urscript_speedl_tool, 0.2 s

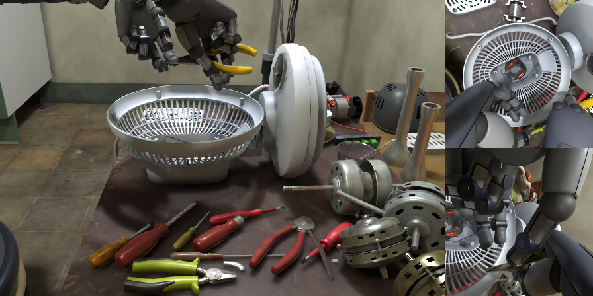R 0 200 623, 39 84 -38, 50 15 85, 0, tips 16 48 120, 24 51 126, 6 49 121, -10 42 54, -22 41 50. L -81 169 657, 40 40 -82, 4 -91 -42, 18, tips 15 -30 124, 24 -63 125, 6 -63 125, -10 -40 66, -21 -39 60. Camera 396, 1 45 89, 100 -2 0

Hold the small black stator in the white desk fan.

speedl(in_tool([0.000, 0.000, 0.000, 0.00, 0.00, 0.00]), a=5) # right
rq_move(255) # right
set_thumb([0.000, 0.000, 0.000]) # right
set_index([0.000, 0.000, 0.000]) # right
set_middle([0.000, 0.000, 0.000]) # right
set_ring([0.000, 0.000, 0.000]) # right
set_little([0.000, 0.000, 0.000]) # right
speedl(in_tool([-0.001, 0.005, 0.019, 0.04, 0.02, 0.40]), a=5) # left
rq_move(208) # left
set_thumb([0.000, 0.000, 0.000]) # left
set_index([0.000, 0.000, 0.000]) # left
set_middle([0.000, 0.000, 0.000]) # left
set_ring([0.000, 0.000, 0.000]) # left
set_little([0.000, 0.000, 0.000]) # left
